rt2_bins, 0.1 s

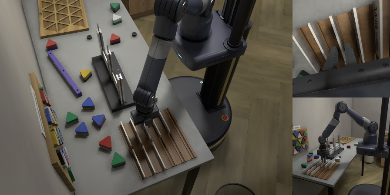R 446 318 47, -1 0 -100, -100 -2 1, 19. Base. Camera 676 913 1167, -21 -53 -82, -93 38 -1

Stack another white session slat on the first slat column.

0 128 128 125 128 128 128 212 128 128 128
